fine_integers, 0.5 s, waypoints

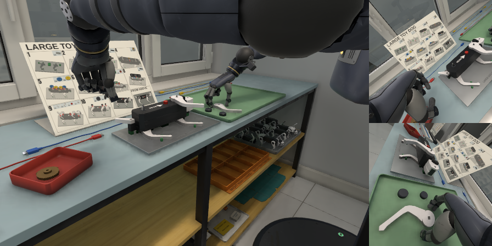R 468 -276 738, 0 0 -100, 87 50 0, 56, tips 15 11 124, 24 82 125, 6 82 125, -10 40 66, -21 39 60. L 651 226 872, -11 -13 -99, -76 65 0, 12, tips 18 -28 107, 18 -66 108, 7 -43 74, -10 -40 66, -21 -39 60. Base. Camera 337 670 1024, 27 -89 -37, -96 -29 2
46763,-27565,73839,15765,27171,16,5592,1498,1081,12436,2391,8166,12538,632,8179,12495,-987,4027,6591,-2103,3928,5979,65117,22569,87169,12472,-27164,1097,1177,1776,-2781,10675,1767,-6581,10818,653,-4333,7443,-986,-3981,6596,-2098,-3896,5951,0,0,0

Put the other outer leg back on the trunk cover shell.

46748,-27562,73629,15743,27167,6,3468,1493,2269,12432,2388,6961,12532,631,6976,12493,-989,4026,6522,-2165,3933,5922,65114,22576,87164,12472,-27163,1098,1185,1771,-2824,10681,1724,-6620,10808,654,-4337,7456,-991,-3989,6574,-2107,-3920,5866,0,-4,1
